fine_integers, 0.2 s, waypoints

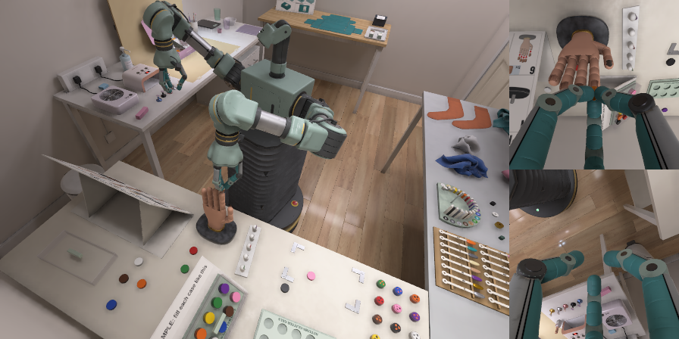R 375 -251 322, 0 1 -100, 74 -67 -1, 28, tips 0 -22 147, 19 11 147, -19 11 146. L 566 206 266, 20 6 -98, -70 71 -10, 2, tips 0 9 146, 8 -4 146, -7 -4 147. Base. Camera 891 552 844, -55 -40 -73, -63 77 6
37452,-25130,32188,-28652,-12730,3,2766,0,-2219,14689,1871,1065,14666,-1879,1101,14634,56596,20614,26613,-11196,27150,-338,165,0,909,14639,795,-401,14638,-742,-410,14668,0,0,0

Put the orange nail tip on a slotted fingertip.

37462,-25131,32185,-28652,-12731,-10,2803,0,-2218,14694,1902,1073,14678,-1909,1112,14646,56741,20672,26290,-11204,27151,-335,0,0,781,14586,582,-300,14601,-582,-362,14633,9,13,1
